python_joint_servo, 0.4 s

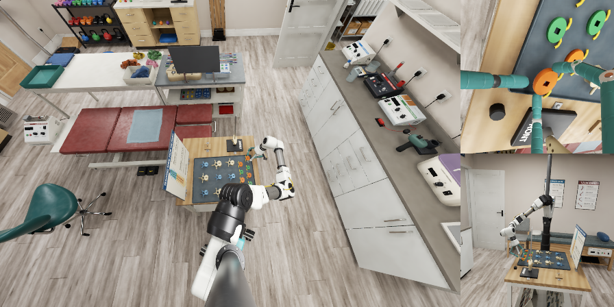R joints -44 24 70 75 -108 82 88, 47 -681 848, 36 12 -93, 88 29 38, 41, tips 0 -18 168, 27 15 201, -28 15 201. Torso joints 524. Base. Head -69 61. Camera -9 -73 2030, 17 -44 -88, -94 -35 0
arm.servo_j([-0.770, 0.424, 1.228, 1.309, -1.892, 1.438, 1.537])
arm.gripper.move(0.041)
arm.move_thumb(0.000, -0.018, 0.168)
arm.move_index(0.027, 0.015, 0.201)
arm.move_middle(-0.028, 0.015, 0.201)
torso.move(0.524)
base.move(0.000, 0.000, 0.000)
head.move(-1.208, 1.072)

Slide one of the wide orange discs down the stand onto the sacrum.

arm.servo_j([-0.881, 0.457, 1.353, 1.534, -1.806, 1.606, 1.713])
arm.gripper.move(0.026)
arm.move_index(0.019, 0.014, 0.199)
arm.move_middle(-0.020, 0.014, 0.200)
